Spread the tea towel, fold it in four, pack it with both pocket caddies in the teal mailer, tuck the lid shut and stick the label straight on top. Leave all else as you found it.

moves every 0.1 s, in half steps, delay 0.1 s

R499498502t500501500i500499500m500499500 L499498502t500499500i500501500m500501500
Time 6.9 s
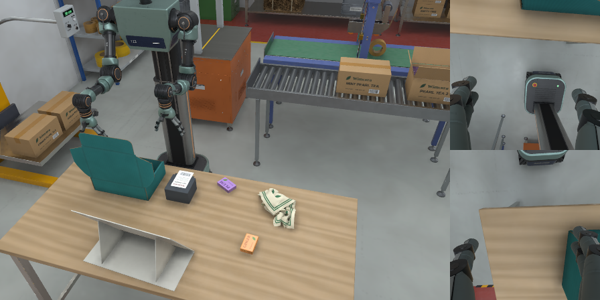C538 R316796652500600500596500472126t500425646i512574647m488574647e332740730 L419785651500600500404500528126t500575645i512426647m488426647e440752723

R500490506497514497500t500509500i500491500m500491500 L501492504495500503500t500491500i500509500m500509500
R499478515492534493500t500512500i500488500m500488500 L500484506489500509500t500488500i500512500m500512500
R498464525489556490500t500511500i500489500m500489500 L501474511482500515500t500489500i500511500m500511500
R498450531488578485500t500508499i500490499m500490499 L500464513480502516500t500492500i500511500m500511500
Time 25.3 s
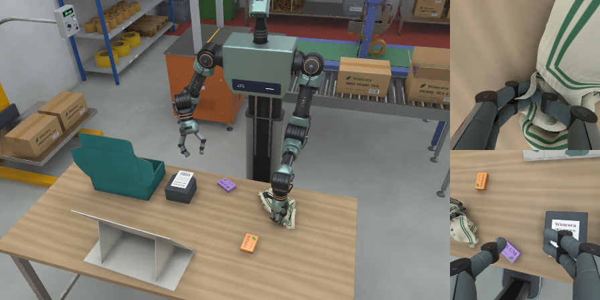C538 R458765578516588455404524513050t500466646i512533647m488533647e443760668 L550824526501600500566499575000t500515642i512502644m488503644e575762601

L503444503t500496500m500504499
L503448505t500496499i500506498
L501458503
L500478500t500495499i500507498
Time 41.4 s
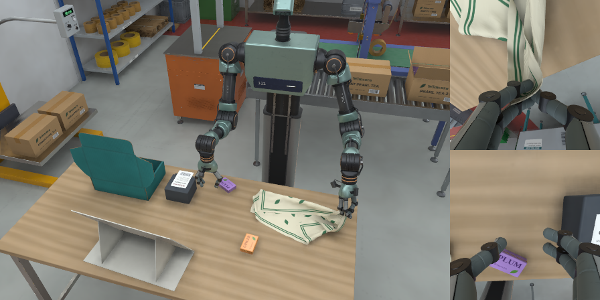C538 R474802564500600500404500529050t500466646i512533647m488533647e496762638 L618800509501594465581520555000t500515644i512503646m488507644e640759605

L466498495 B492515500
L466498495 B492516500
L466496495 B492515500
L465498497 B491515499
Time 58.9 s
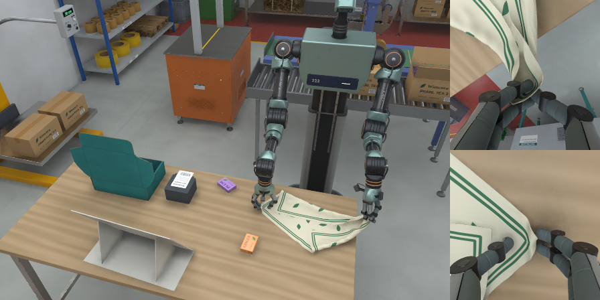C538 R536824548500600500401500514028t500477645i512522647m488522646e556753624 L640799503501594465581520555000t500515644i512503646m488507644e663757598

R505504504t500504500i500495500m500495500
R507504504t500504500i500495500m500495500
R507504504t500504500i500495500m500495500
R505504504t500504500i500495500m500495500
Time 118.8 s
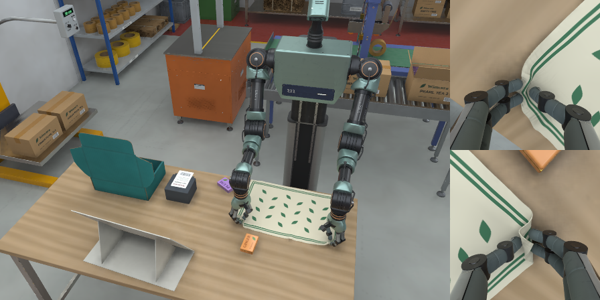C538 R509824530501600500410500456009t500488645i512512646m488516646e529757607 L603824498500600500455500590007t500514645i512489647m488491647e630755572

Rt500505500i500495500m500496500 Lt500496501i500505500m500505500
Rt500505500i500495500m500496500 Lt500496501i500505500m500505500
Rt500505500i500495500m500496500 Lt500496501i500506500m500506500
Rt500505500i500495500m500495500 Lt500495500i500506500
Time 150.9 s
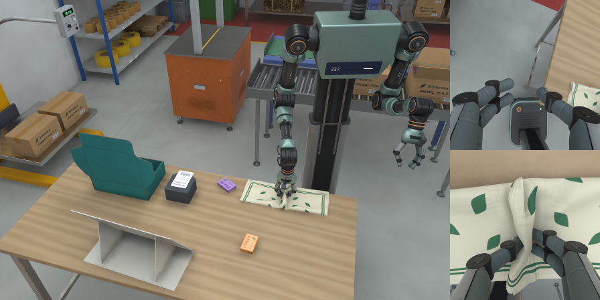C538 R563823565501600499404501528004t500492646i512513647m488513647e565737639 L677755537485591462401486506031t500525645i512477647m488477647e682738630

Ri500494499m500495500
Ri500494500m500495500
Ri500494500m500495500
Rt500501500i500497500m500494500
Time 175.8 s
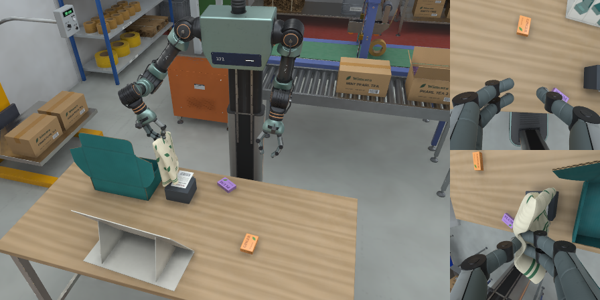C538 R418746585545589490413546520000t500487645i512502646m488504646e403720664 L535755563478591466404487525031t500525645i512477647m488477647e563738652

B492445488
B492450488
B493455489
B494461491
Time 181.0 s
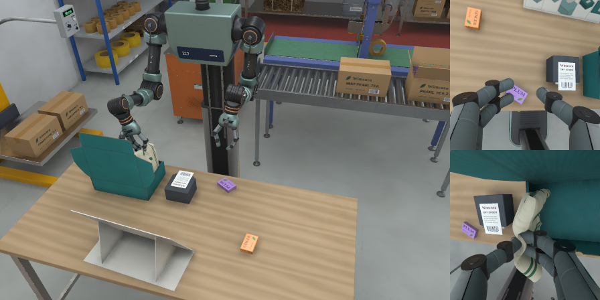C538 R396769591528596491408529528000t500487645i512502646m488504646e401734670 L492756577476591467406486531031t500525645i512477647m488477647e521738666

R451536519503500505500
R438532521501500504500
R439536519500500506500
R442538521502500507500
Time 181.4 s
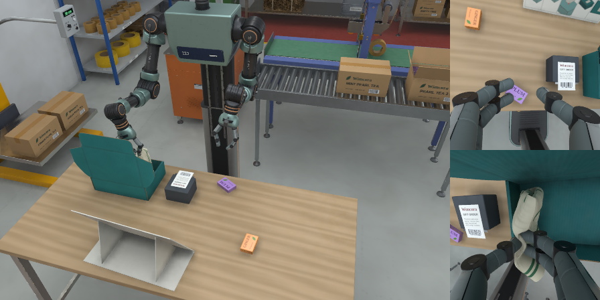C538 R386778594524597493407525528000t500487645i512502646m488504646e396734673 L492755577476591467406487531031t500525645i512477647m488477647e522738666

R447538520502500507500
R447540518502500507500
R449540519502500507500
R452542518502502507500
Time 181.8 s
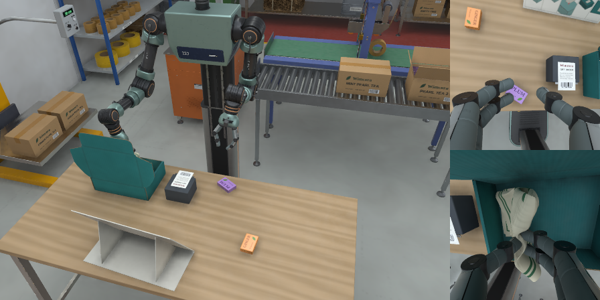C538 R374787598519598494406520528000t500487645i512502646m488504646e389733677 L492755577476591467406486531031t500525645i512477647m488477647e522738666

R454544516502500507500
R457544515501500509500
R459544514501500511500
R464544513502500511500
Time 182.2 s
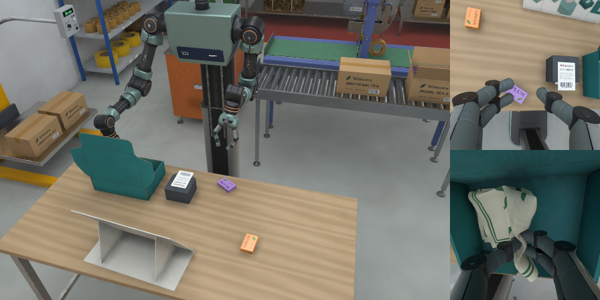C538 R363797601514599496405514529000t500488645i512502646m488504646e385731677 L492755577476591467406487531031t500525645i512477647m488477647e522738666

R464546513503500509500
R466544512503500509500
R469542511502500511500
R476538509502500511500
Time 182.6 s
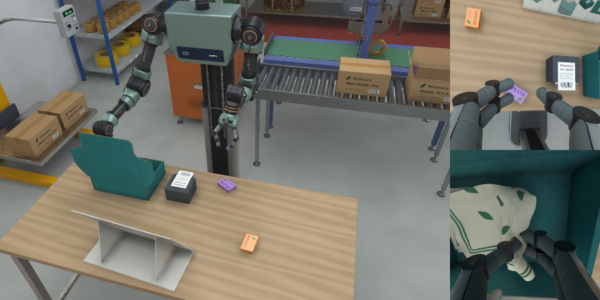C538 R354808604506600498405506529000t500488645i512502646m488504646e384730675 L492755577476591467406487531031t500525645i512477647m488477647e522738666

R480534510502500511500
R483530507502500511500
R485532508504500512500
R485532508504500514500
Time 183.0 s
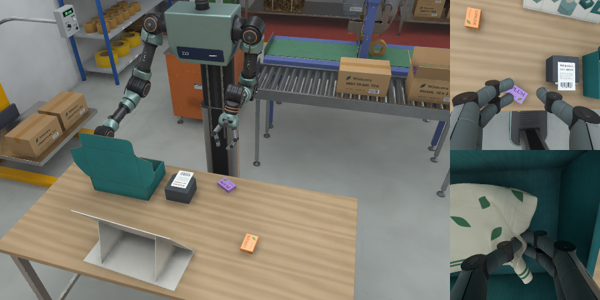C538 R350816606498600501404497529000t500488645i512502646m488504646e385730672 L492755577476591467406487531031t500525645i512477647m488477647e522738666

R487528506502500513500
R492516504
R499502504501500503500
hold
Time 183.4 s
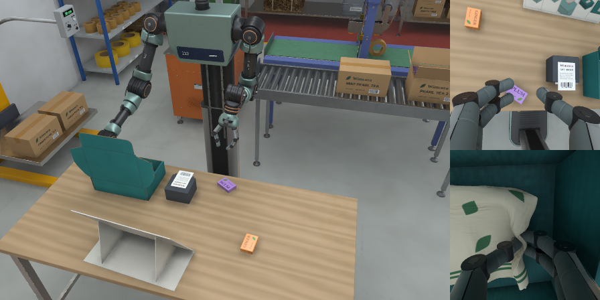C538 R348820606492600502405492529000t500488645i512502646m488504646e386730670 L492755577476591467406487531031t500525645i512477647m488477647e522738666

hold
R502498501
hold
Rt500509496i500494497m500494497
Rt500502498i500504499m500503499
Rt500493500i500515500m500513500
Rt500490501i500518501m500517501
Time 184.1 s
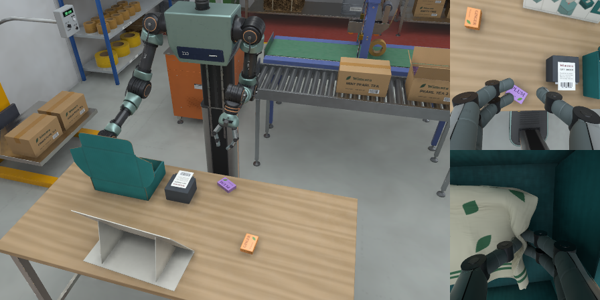C538 R348820606492600503405491529000t500488644i512504646m488505646e386730669 L492755577476591467406487531031t500525645i512477647m488477647e522738666

Rt500490501i500516501m500515501
hold
Rt500498500i500503500m500506500
hold
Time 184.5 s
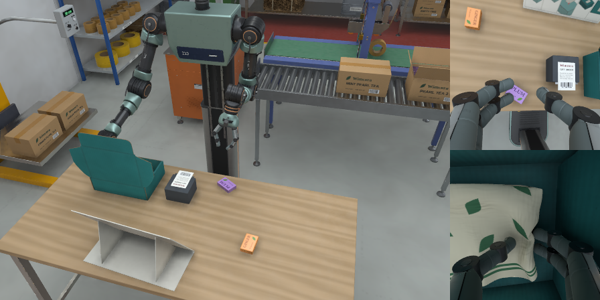C538 R348820606492600503405491529026t500478645i512521647m488521647e386730669 L492755577476591467406487531031t500525645i512477647m488477647e522738666

R502492501m500502500
R504484499
R506476500m500498500
R508474501498500499500
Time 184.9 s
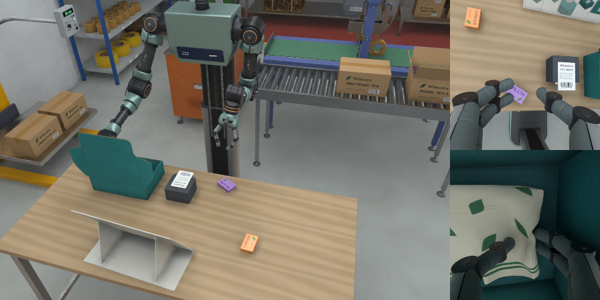C538 R348819606492600503405491529028t500477645i512521647m488523647e386730670 L492755577476591467406487531031t500525645i512477647m488477647e522738666

R509466499497500495500
R511452498498500493500
R513442498497500491500
R511438498497500491500
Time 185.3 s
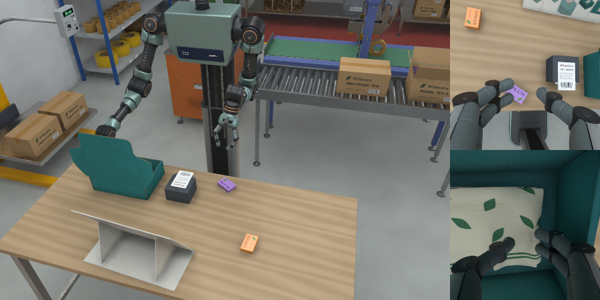C538 R350810605495600501404495529027t500477645i512521647m488521646e385731675 L492755577476591467406487531031t500525645i512477647m488477647e522738666

R506430500494500487500
R502418501487500483500
R496414505484500480500
R492416506483500482500
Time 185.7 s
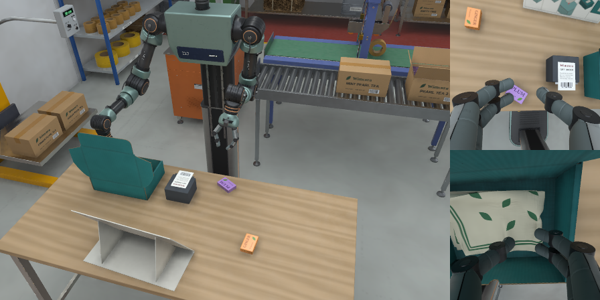C538 R351794605505600494405507529027t500477645i512521647m488521646e377729683 L492756577476591467406486531031t500525645i512477647m488477647e522738666

R492428506484500484500
R496448505489500488500
R499468502494500492500
R502484501
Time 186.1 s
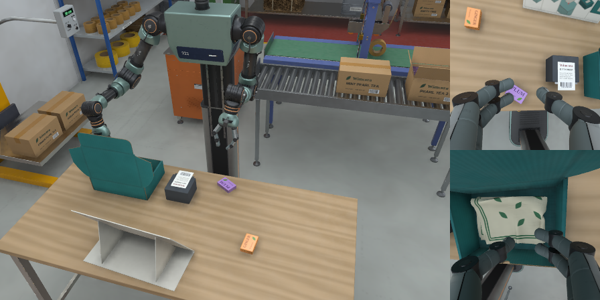C538 R350782606515598485406519528027t500477645i512521647m488521646e370725689 L492755577476591467406487531031t500525645i512477647m488477647e522738666

R502494501
hold
hold
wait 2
R499498502
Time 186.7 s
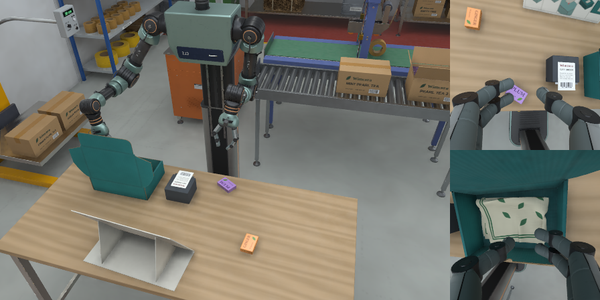C538 R350780605517597484406521528027t500477645i512521647m488521646e368724689 L492755577476591467406487531031t500525645i512477647m488477647e522738666

hold
hold
hold
R503502503 L501504503
R503516503e500518500 L501516503e501518498
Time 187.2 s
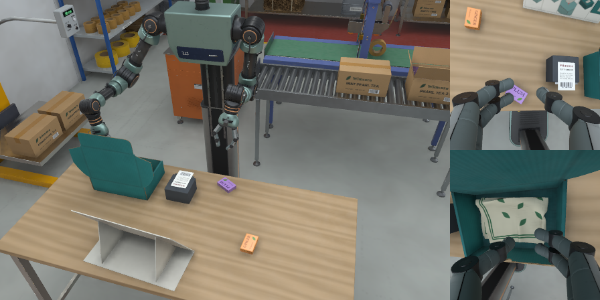C538 R349780605517597484406521528027t500477645i512521647m488521646e368724689 L492755577476591467406487531031t500525645i512477647m488477647e521738666

R501534503e500536500 L504532501e501536498
R502544501e501544498 L504544501e501546498
R503544499e501544498 L502546501e500544500
R502538501e500542500 L502540501e499544497
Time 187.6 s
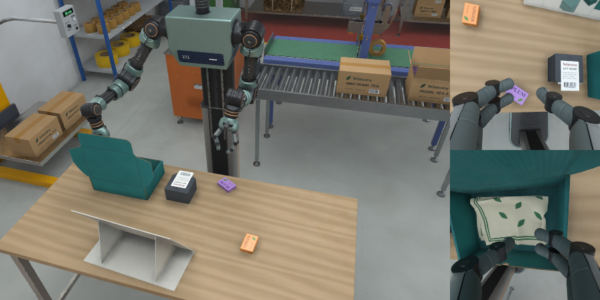C538 R350787606517597484406521528027t500477645i512521647m488521646e368730689 L492762577476591467406487531031t500525645i512477647m488477647e522743666

R501524503e497532501 L502524501e497534495
hold
hold
hold
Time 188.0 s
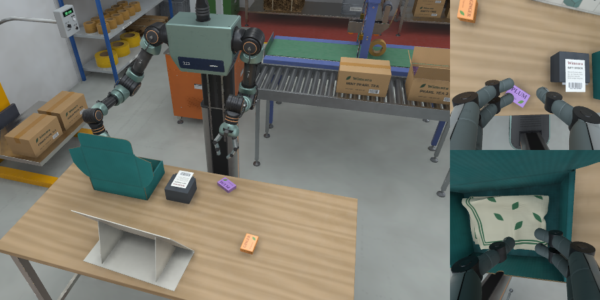C538 R349793606517597484406521528027t500477645i512521647m488521646e368736690 L492768577476591467406487531031t500525645i512477647m488477647e521750666

hold
hold
L503512505500522494500t500507500i500493500m500493500
L503526509502548488500t500515500i500485500m500485500
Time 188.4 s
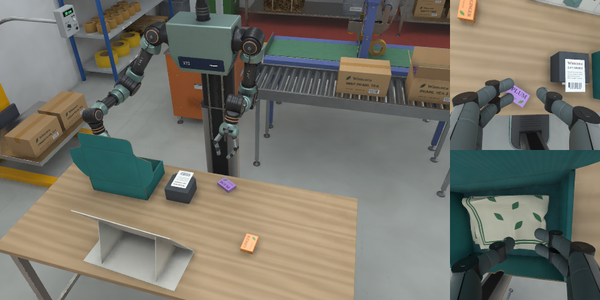C538 R350793606517597484406521528027t500477645i512521647m488521646e368736689 L492768577476591467406487532031t500525645i512477647m488477647e521750666

L504538512503572480500t500522500i500477500m500477500
L504546512501588477500
L502550513502596482500t500511500
R502498501 L502550513502600488500
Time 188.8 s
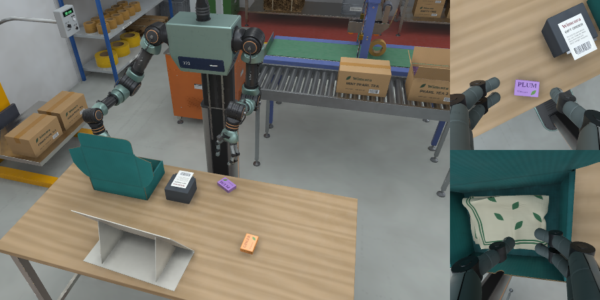C538 R350793606517597484406520528027t500477645i512521647m488521646e368736689 L492779580476596485444499583075t500546646i512455647m488455647e527751660

L502552513503600491500
L502554513503600492500
L502552513502600501500
L502550511501600509500
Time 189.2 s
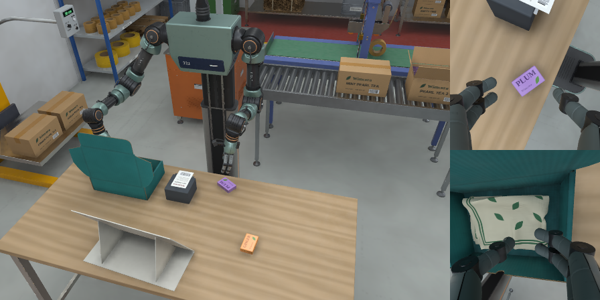C538 R350793605517597484406520528027t500477645i512521647m488521646e368736689 L492789583477597503505498600078t500548646i512453647m488453647e528751656

L503546509502592511500
L503540509502582511500
L501532509501564509500
L500522506500544506500
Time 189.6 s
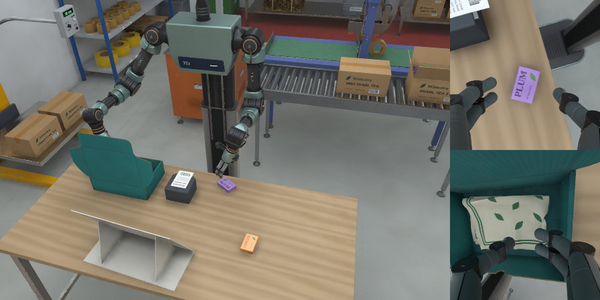C538 R350793605517597484406520528027t500477645i512521647m488521646e368736689 L492798585477595521564499577078t500548646i512453647m488453647e529750650

L501510504501522503500
L501502503500508500500
L502498501
hold
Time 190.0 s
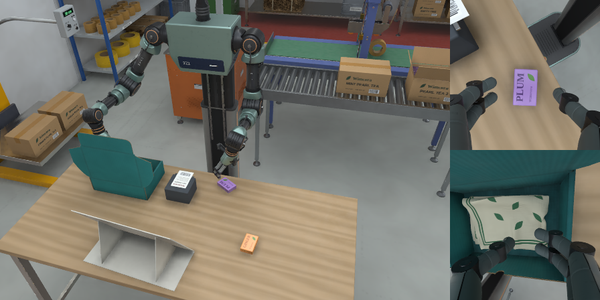C538 R350793606517597484406521528027t500477645i512521647m488521646e368736689 L492801586479595525575500566078t500548646i512453647m488453647e528750648

hold
hold
hold
L503498503
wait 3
L504528499
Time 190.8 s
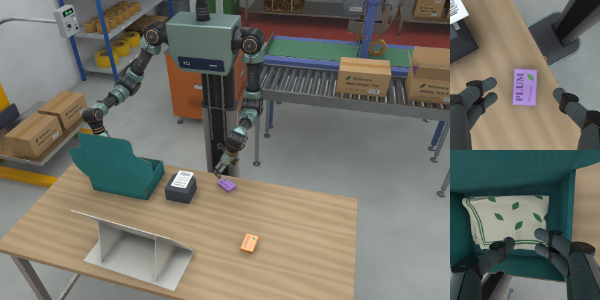C538 R350793606517597484406520528027t500477645i512521647m488521646e368736689 L492801586479595524575500566078t500548646i512453647m488453647e528750648

L504556499
L504562499
L504558499
L504548501
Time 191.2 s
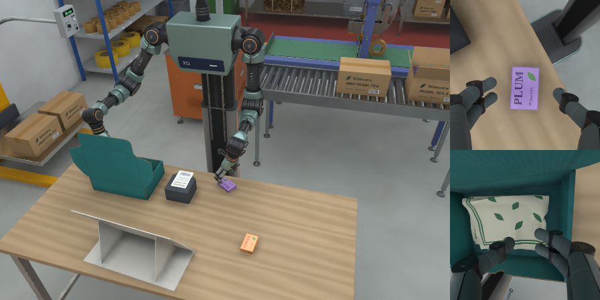C538 R350793606517597484406520528027t500477645i512521647m488521646e368736689 L493810586479595525575500566078t500548646i512453647m488453647e528750647

L502542501
L502538501
L501534503
L501520503
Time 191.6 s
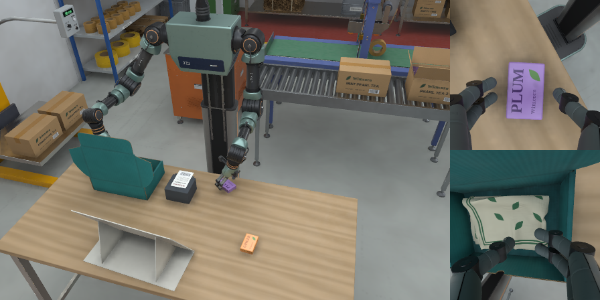C538 R350793606517597484406521528027t500477645i512521647m488521646e368736689 L493820585479595525575500566078t500548646i512453647m488453647e528750646

hold
hold
Lt500495500i500504500m500504500
L502500501i500505500m500505500
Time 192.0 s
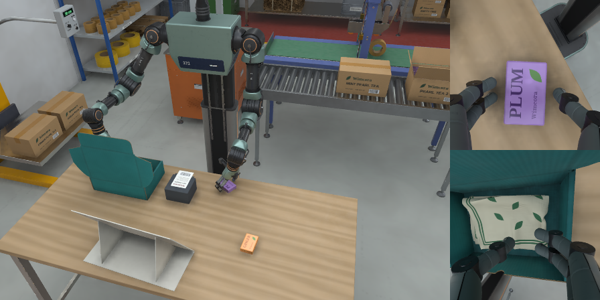C538 R350793606517597484406520528027t500477645i512521647m488521646e368736689 L493823586479595524575500566077t500547646i512454647m488453647e528750646

Lt500495500
Lt500496500i500505500m500505500
Lt500496500i500505500m500505500
Lt500496500i500505500m500505500
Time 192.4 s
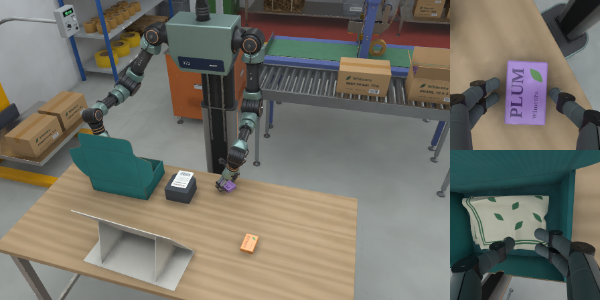C538 R350793606517597484406521528027t500477645i512521647m488521646e368736689 L493823585479595524575500566066t500542646i512460647m488457647e527750646

Lt500495500i500505500m500505500
Lt500495500i500505500m500505500
Lt500495500i500505500m500505500
Lt500495500i500505500m500505500
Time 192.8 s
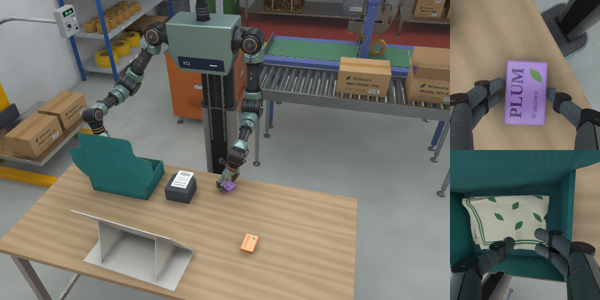C538 R350793606517597484406521528027t500477645i512521647m488521646e368736689 L493823585479595524575500566058t500537646i512464647m488460647e527750646

Lt500495500i500505500m500505500
Lt500500499i500500499m500505500
Lt500501500m500505500
Lm500505500
Lm500505500
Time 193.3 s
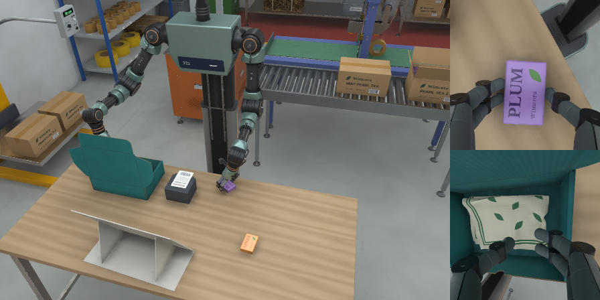C538 R350793606517597484406521528027t500477645i512521647m488521646e368736689 L493823585479595524575500566054t500536646i512465646m488464647e528750646

Li500500501m500505500
Lm500505500
Lt500498499i500501500m500501500
Lt500493498i500504499m500504499
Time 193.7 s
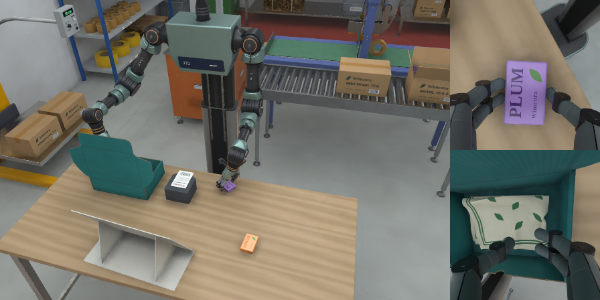C538 R350793606517597484406521528027t500477645i512521647m488521646e368736689 L493823585479595524575500566054t500536646i512465647m488466647e528750646

Lt500489498i500507499m500507499
Lt500488498i500508499m500509499
Li500509499m500510499
Lm500511498
hold
L501496503
L501480503499500502500
